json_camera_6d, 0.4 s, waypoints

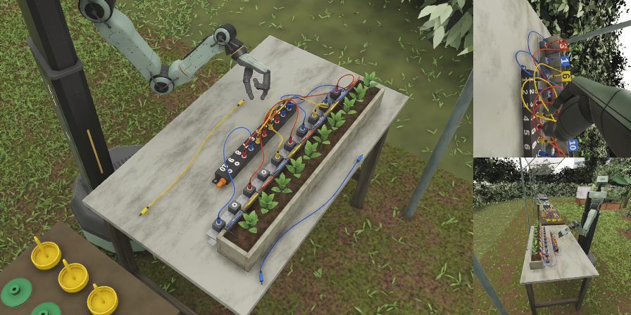R 80 -240 1921, 0 98 22, 100 1 -2, 11, tips 19 35 149, 21 77 150, 7 53 90, -13 48 80. Base. Camera 2270, 0 -63 -77
{"arm": {"position": [0.080, -0.240, 1.921], "rotation": [0.020, -0.219, 0.975, 1.000, 0.007, -0.019], "gripper": 0.011, "thumb": [0.019, 0.035, 0.149], "index": [0.021, 0.077, 0.150], "middle": [0.007, 0.053, 0.090], "ring": [-0.013, 0.048, 0.080]}, "base": [0.000, 0.000, 0.000]}

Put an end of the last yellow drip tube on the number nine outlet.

{"arm": {"position": [0.058, -0.260, 1.942], "rotation": [-0.288, -0.005, 0.958, 0.895, -0.356, 0.267], "gripper": 0.011, "thumb": [0.019, 0.035, 0.149], "index": [0.020, 0.078, 0.150], "middle": [0.007, 0.053, 0.090], "ring": [-0.013, 0.048, 0.079]}, "base": [0.000, 0.000, 0.000]}
